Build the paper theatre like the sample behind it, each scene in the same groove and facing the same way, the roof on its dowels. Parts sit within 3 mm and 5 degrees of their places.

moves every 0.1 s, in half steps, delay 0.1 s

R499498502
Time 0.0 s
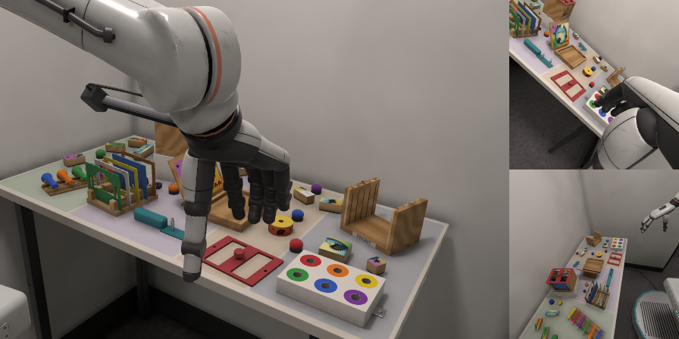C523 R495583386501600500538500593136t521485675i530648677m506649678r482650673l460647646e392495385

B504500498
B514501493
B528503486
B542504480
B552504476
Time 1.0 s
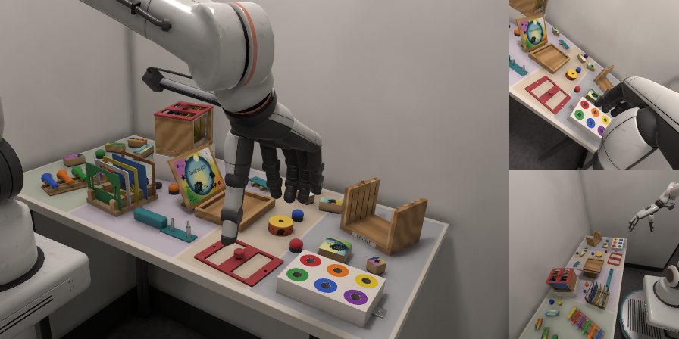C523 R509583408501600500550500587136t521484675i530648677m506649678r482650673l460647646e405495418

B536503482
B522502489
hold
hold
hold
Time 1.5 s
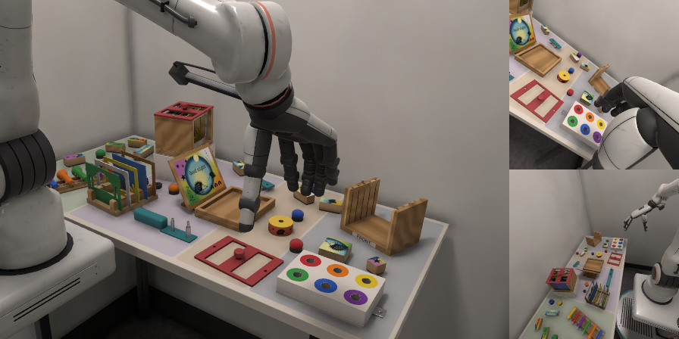C523 R514583414500600499554500584136t521484675i530648677m506649678r482650673l460647646e413495431

hold
hold
hold
Ri501500500r500497501
Ri502500500m501500500r500465500l501486506
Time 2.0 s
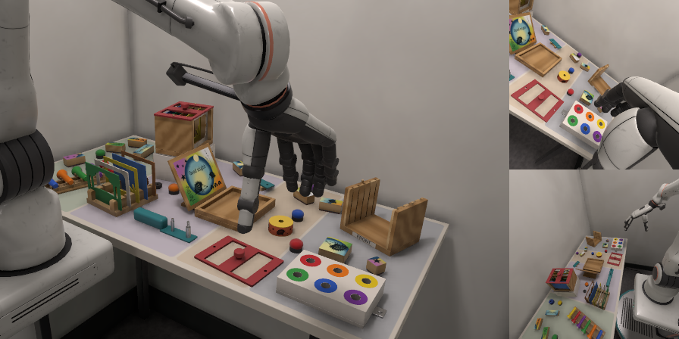C523 R514583413501600500554500584136t521485675i530648677m506649678r482649673l460647646e412495431

Ri503500500m502500500r501423476l505444506
Rm503500500r503420439l510414476
Rr503451432l509431438
Rr502486455l505470441
Rl500498470
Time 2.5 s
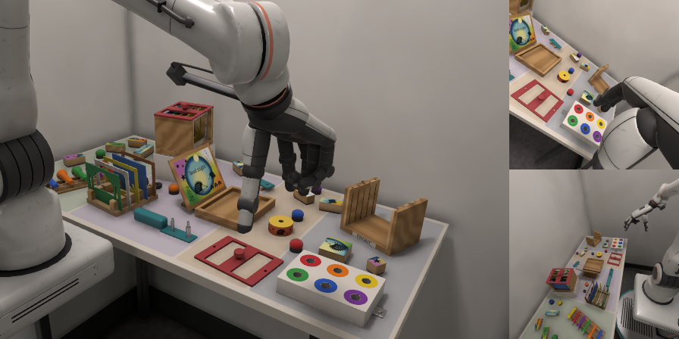C523 R514583413501600500554500584136t521484675i533648677m509649678r485557603l470554597e412495431

Rl500503491
R499498502t500503501i501494501m500497500r500501494l500501494
R498494503t500509501i501488501m500491500
R496490511t500511501i500486500m500488500
R489490531500504500500t500511500i500489500m500488500
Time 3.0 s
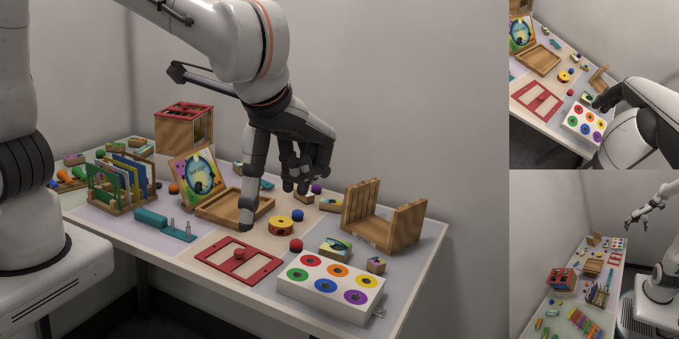C523 R514583414501600500554500584128t521491677i534638678m509643678r486557594l469556585e412495431

R480492553500514500500t500511500i500489500m500488500
R469494575498528499500t500512500i500487500m500488500
R463500585497540501500t500513500i500488500m500488500
R462502580500544500500t500512500i500488500m500488500
R464504572501544498500t500511500i500488500m500488500
